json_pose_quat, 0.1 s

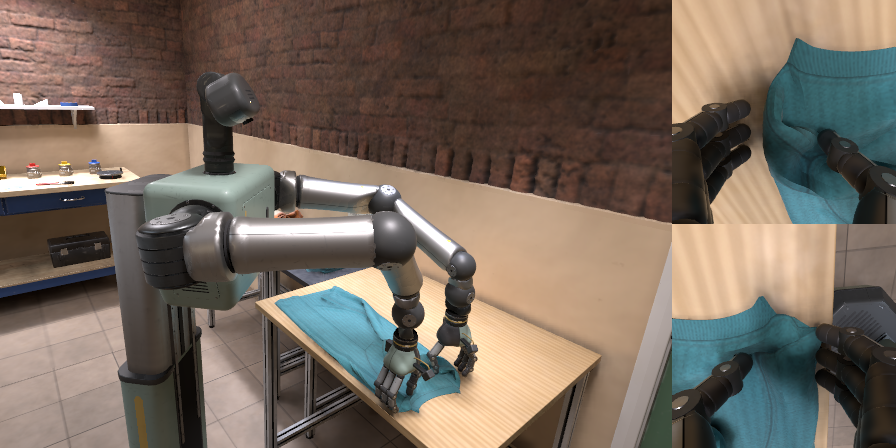R 485 41 24, 0 0 -100, -71 -70 0, 55, tips 0 -37 145, 23 36 147, 0 36 147, -23 36 147. L 624 176 26, 0 1 -100, -94 -34 0, 59, tips 0 39 145, 23 -37 147, 0 -37 147, -23 -37 147. Base. Camera 406 -832 737, -11 95 -30, 99 12 4
{"right": {"position": [0.485, 0.041, 0.024], "rotation": [0.002, 0.922, -0.386, 0.000], "gripper": 0.055, "thumb": [0.000, -0.037, 0.145], "index": [0.023, 0.036, 0.147], "middle": [0.000, 0.036, 0.147], "ring": [-0.023, 0.036, 0.147]}, "left": {"position": [0.624, 0.176, 0.026], "rotation": [0.002, -0.819, 0.573, 0.003], "gripper": 0.059, "thumb": [0.000, 0.039, 0.145], "index": [0.023, -0.037, 0.147], "middle": [0.000, -0.037, 0.147], "ring": [-0.023, -0.037, 0.147]}, "base": [0.000, 0.000, 0.000]}

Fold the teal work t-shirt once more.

{"right": {"position": [0.485, 0.041, 0.023], "thumb": [0.000, -0.038, 0.145], "index": [0.023, 0.035, 0.147], "ring": [-0.023, 0.035, 0.147]}, "left": {"position": [0.624, 0.176, 0.025], "gripper": 0.058}}
